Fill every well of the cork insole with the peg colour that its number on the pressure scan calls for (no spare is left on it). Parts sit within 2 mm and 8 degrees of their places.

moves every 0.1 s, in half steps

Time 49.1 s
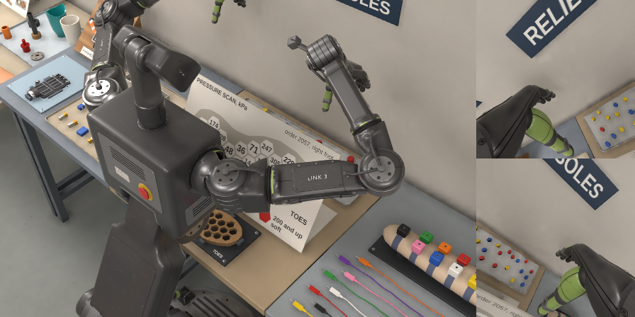C545 R555744544500600500567500574096t515488623i521606624m504606625r487607622l472604602e564727460 L482737637500600500433500426096t515512623i521394624m504394625r487393622l472396602e400730618

B470502528
B461502536
B462502534
B474501523
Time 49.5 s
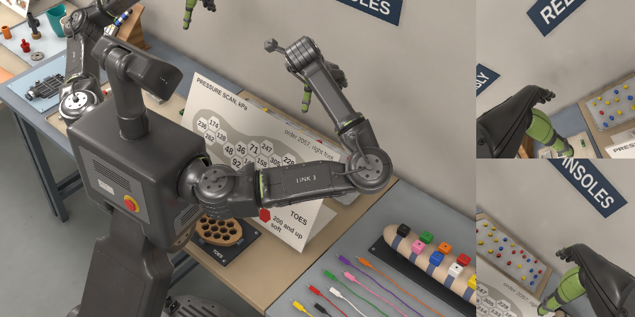C545 R538743543500600501560499580096t515488623i521606624m504606625r487607622l472604602e556727461 L456737629501600500440501420096t515512623i521394624m504394625r487393622l472396602e378730603

hold
hold
hold
hold
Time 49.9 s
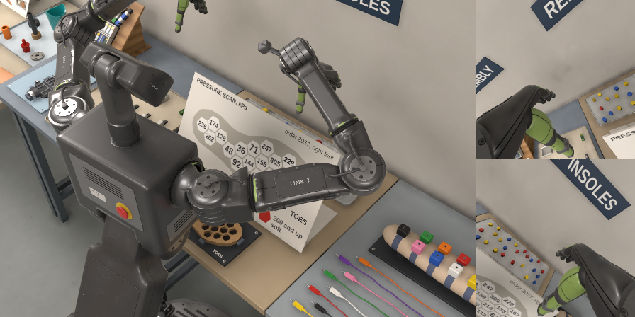C545 R538744545499600500559500581096t515488623i521606624m504606625r487607622l472604602e555728462 L456738629500600500441500419096t515512623i521394624m504394625r487393622l472396602e376730601

hold
hold
hold
hold
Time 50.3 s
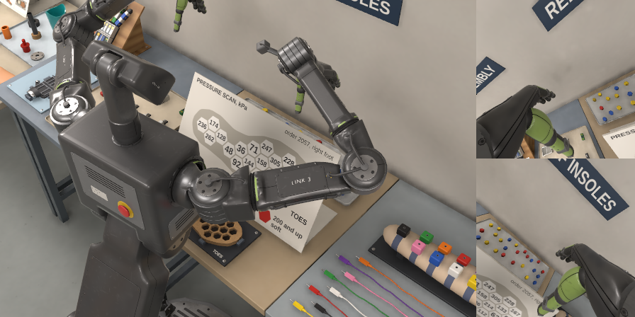C545 R536743543500600501559499581096t515488623i521606624m504606625r487607622l472604602e555727461 L453737628501600501442501419096t515512623i521394624m504394625r487393622l472396602e375730601

hold
hold
R499498498 L499498498
Ri501500500r500495501
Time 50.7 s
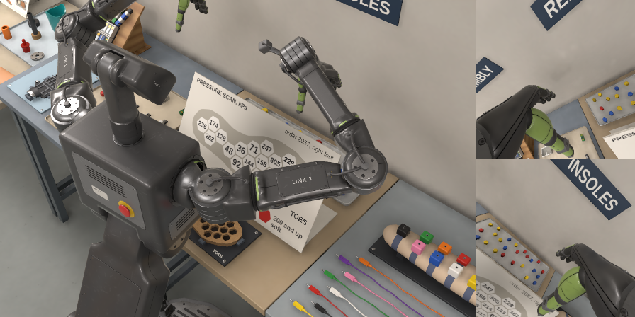C545 R537744544500600500559500581096t515488623i521606624m504606625r487607622l472604602e555727462 L455738629500600500441500419096t515512623i521394624m504394625r487393622l472396602e376730601

Rm501500500r500472499l501485506
Ri502500500m502500500r501440477l505454502
Rr502441452l507437478
Rr505465447l506452454
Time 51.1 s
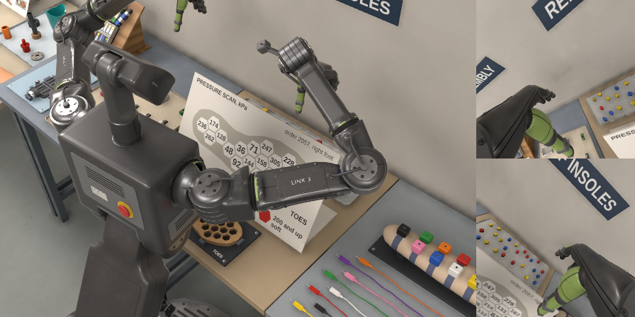C545 R537743544500600501559500581096t515488623i523605624m506606625r488548600l474558604e555727462 L454737628500600500442500419096t515512623i521394624m504394625r487393622l472396602e375730601

Rr502492467l504480457
hold
Rr500501497l501500496
Rl501500498
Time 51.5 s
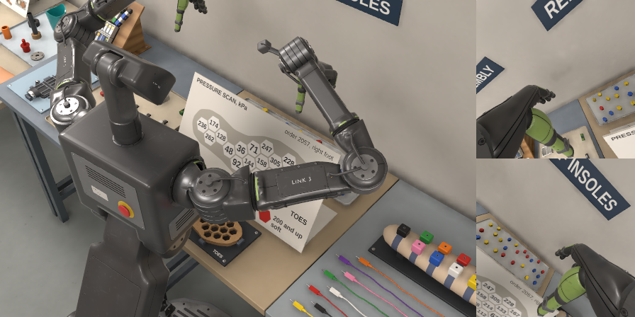C545 R537743544500600500559500581096t515488623i523606624m506606625r490540567l478538562e555727462 L454737628500600500441500419096t515512623i521394624m504394625r487393622l472396602e375730601

Rr500500499 Li499500500m500513500r500505501
Li497500500m500539491r500528499l501515506
Rl500501499 Li495500500m501557468r501560478l505546502
Li495500500m502547454r502559452l507563478
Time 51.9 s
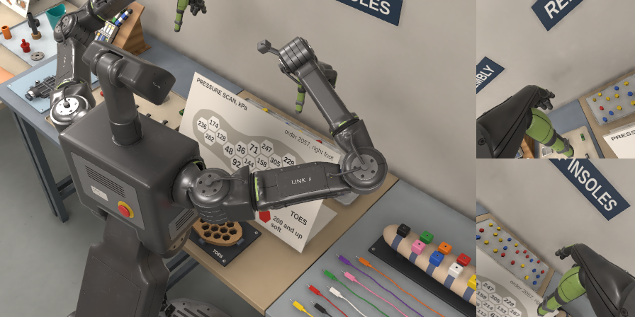C545 R537743544500600500559500581096t515488623i523606624m506606625r490540566l479538560e555727462 L454737628500600500442500419083t515512623i518395624m504433615r486425619l473414609e375730601

Lm502523459r504535447l506548454
Ll503520458
Lr500500488l500500479
Lr500500497l500498494
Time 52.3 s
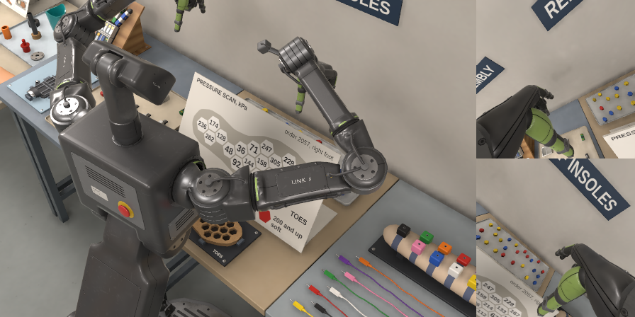C545 R537743544500600500559500581096t515488623i523606624m506606625r490540566l479539560e555727462 L454737628500600500442500419072t515512623i515395624m506456575r490460567l478461563e375730601

Ll500499497
Ll501500498
hold
Ll501501499
hold
Ll500500499
Rt500504501i501494501m500495500 Lt500496501i500506502
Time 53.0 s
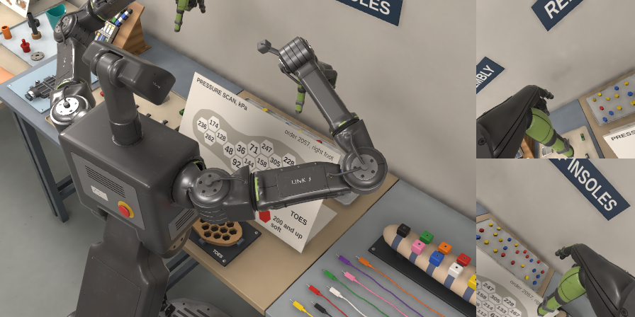C545 R537743544500600500559500581096t515488623i523606624m506606625r490540566l479539560e555727462 L454737628500600500441500419072t515512623i515395624m506456574r490460566l479461560e375730601

R494500502t500512501i501485501m500488500 L498498497500504500500
R488504507t500511501i500486501m500488500 L495500496500510500500t500496501
R479508511498502501500t500513500i500489500m500488500 L491504495500516500500t500495501i500504501
R471510518497504502500t500512500i500489500m500488500 L487506493500522500500t500492502i500508502m500500498r500499498l500500499
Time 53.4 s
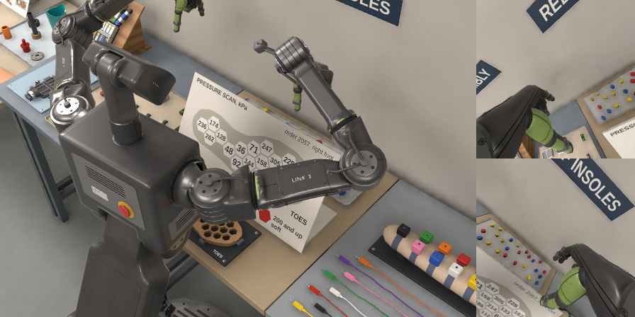C545 R534745546499600500560501580073t515502624i524589626m506592625r490540566l479539560e555727464 L453738628500600500434500425063t515506624i515402626m506456574r490460566l479461559e374731600

R464514525495504504500t500513500i500489500m500488500 L484506492500528500500t500497501i500501500m500501500r500499500l501500500
R459518529495504504500t500513500i500489500m501488500 L483508491500534500500t500501499i500498499
R455518530495504504500t500503500i500499500m500499500 L483510491500536500500t500503499m500500501r500500501l500500501
R455518530494504505500t500512499i499495499m500495499r500500498l500500498 L483510491499536498500
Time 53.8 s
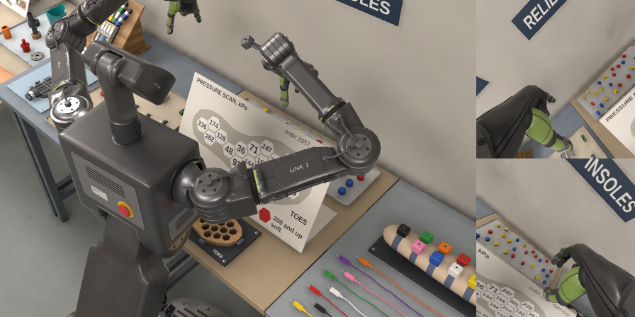C545 R524749553496600496562506578052t515514624i524579626m506581625r490540566l479539560e554726475 L450740626500600500417500444059t515505625i515405627m506457574r490459566l479461560e369734600

R458520530494504505500t500503500i500497500m500495500r500499500l500500499 L483508488499536498500
R458520530495504504500t500503500m500495500r500500501 L483508488500536500500
R456522529495504504500t500502500i500498500r500500501l500500501e481484545 L484508489500536500500
R458522527495504504500t501515498i499492499m500494499r500501498l500500499e479478541 L484510489500536500500
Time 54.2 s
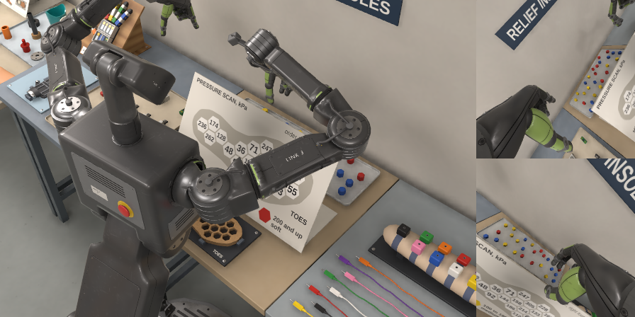C545 R515754560493599491564512576041t515520624i523575625m506576625r490540566l478539559e550725486 L446743624500600500405500468060t515506624i515405627m506456574r490459566l478461560e365737599

R461526525495504504500t500499500i500499500m500499500r500500499l500500501e481490540 L484510489500536500500
R463530524495504504500t500496500i500502500r500500501 L484508489500536500500
R470532520496504505500r500500501 L484508489500536500500
R480530513498504504500 L484508489500536500500
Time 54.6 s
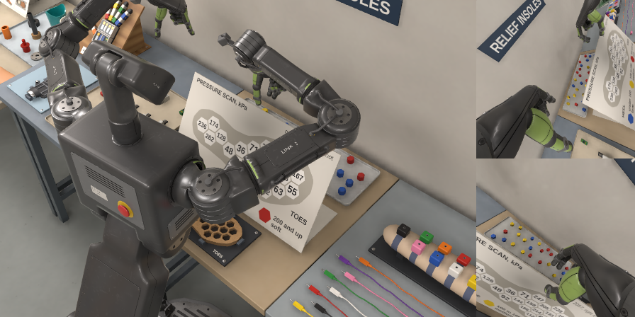C545 R507761565489599488566516573041t515519624i523575625m506575625r490540566l478539560e546724494 L442745623501600500400501495060t515506624i515405627m506456574r490459566l478461560e363740598

R488524507 L485510487498536501500
R492516503498502501500 L485508487498536501500e506502501
R496508501 L486508488500538500500e503502500
L484510489500536500500
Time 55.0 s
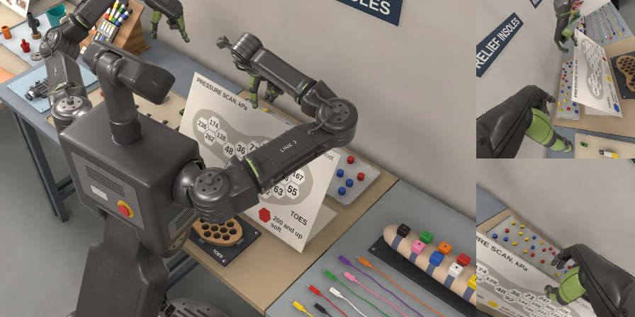C545 R505764566488598487567518572042t515519624i523575625m506575625r490540566l478539560e545726497 L439747621500600500402500520060t515506624i515405627m506456574r490459566l478461560e363741598

R499498496 L484510489500536500500
L486508488500536500500
L486506488501532502500
L489506489501526502500
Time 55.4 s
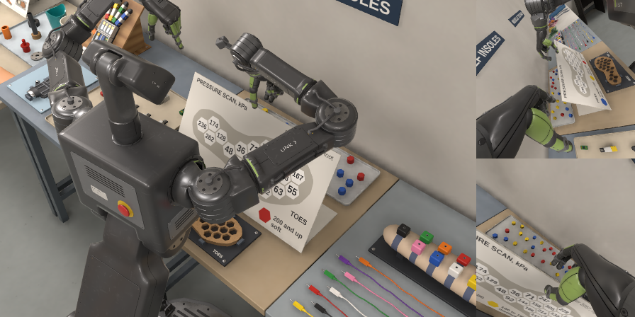C545 R505765566488598487567517572042t515519624i523575625m506575625r490540566l478539560e545726497 L436750619500600500412500547060t515506624i515405627m506456574r490459566l478461560e365742599

L492504493500520500500
L495502494500514500500
hold
L499498496
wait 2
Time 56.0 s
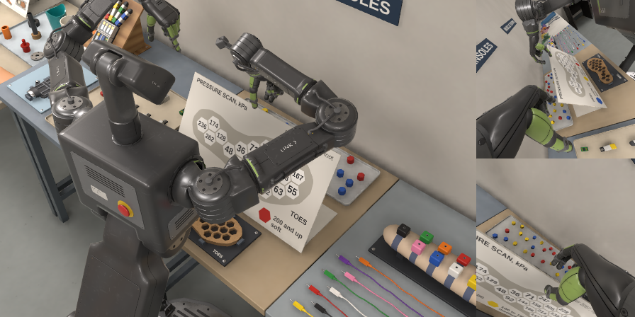C545 R505764566488598487567517572042t515519624i523575625m506575625r490540566l478539560e545726497 L435751619500600500416500554060t515506624i515405627m506456574r490459566l478461560e365743599

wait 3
R501496494 L500496493
hold
L501496494
hold
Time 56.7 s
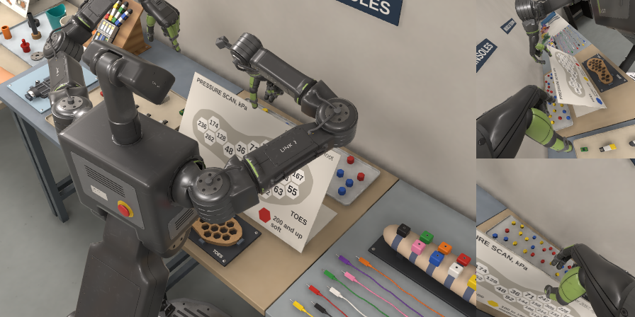C545 R505764566488598487567517572042t515519624i523575625m506575625r490540566l478539560e545726497 L435751618500600500416500554060t515506624i515405627m506456574r490459566l478461560e365743599

hold
R501522502t500505500i500496500m500495500
R502546506
R499552498i500496500m500495500
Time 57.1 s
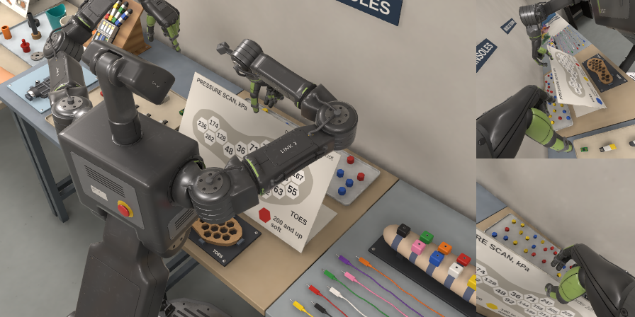C545 R505771567488598487567518572034t515522624i523572625m506571625r490540566l478539560e545728497 L435751618500600500416500554060t515506624i515405627m506456574r490459566l478461560e365743599

R493546490t500503500i500496500m500495500
R492534486t500503500i500496500m500495500
R493522488i500496500m500495500
R495512491t500503500i500496500m500495500
